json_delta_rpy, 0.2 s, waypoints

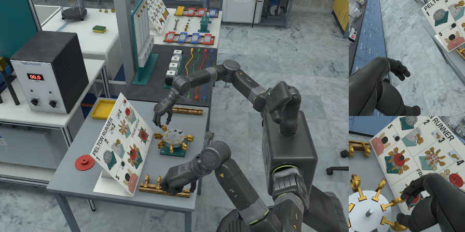R 572 -200 139, 5 9 -100, 81 58 9, 26, tips 15 25 124, 24 66 126, 6 66 125, -10 42 57, -22 41 52. L 439 322 341, 0 0 -100, -100 0 0, 62, tips 15 -8 124, 24 -85 126, 7 -85 125, -10 -40 66, -21 -39 59. Base. Camera 375 935 1210, 9 -74 -66, -99 -11 -2

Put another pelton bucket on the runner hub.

{"right": {"position": {"x": -4.9, "y": 117.6, "z": 2.0}, "rotation": {"roll": -2.0, "pitch": 1.6, "yaw": -17.0}, "grip": 0.44, "thumb": {"thumb_x": 0.0, "thumb_y": -7.1, "thumb_z": 0.0}, "index": {"index_x": 0.0, "index_y": 9.5, "index_z": -0.6}, "middle": {"middle_x": 0.0, "middle_y": 9.2, "middle_z": 0.0}, "ring": {"ring_x": 0.0, "ring_y": -2.9, "ring_z": 6.4}, "little": {"little_x": 1.2, "little_y": -1.4, "little_z": 6.8}}, "left": {"position": {"x": 0.3, "y": 0.3, "z": -0.4}, "rotation": {"roll": -0.1, "pitch": 0.2, "yaw": 0.4}, "grip": 0.66, "thumb": {"thumb_x": 0.1, "thumb_y": 0.4, "thumb_z": 0.0}, "index": {"index_x": 0.0, "index_y": -0.2, "index_z": 0.0}, "middle": {"middle_x": 0.0, "middle_y": -0.2, "middle_z": 0.0}, "little": {"little_x": -0.5, "little_y": 0.0, "little_z": 0.2}}, "base": {"forward": -0.2, "left": 0.5, "turn_left": 0.0}}
